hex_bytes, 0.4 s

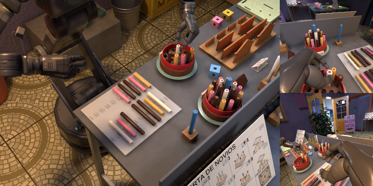R -215 775 749, 47 61 64, 88 -28 -37, 24, tips 15 27 124, 23 66 126, 7 66 125, -10 40 66, -21 39 60. L 175 958 1020, -46 80 -40, -62 3 78, 9, tips 15 -29 124, 16 -64 126, 7 -44 65, -10 -42 58, -22 -39 54. Base. Camera 1932, 0 79 62, 100 0 0

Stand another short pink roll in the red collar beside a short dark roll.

800800800800800800C088008008008008008008008008008008008008008008009AA8849238215F6A91E2F8008008008008008007F880A84880280E83F7F9802830800800800
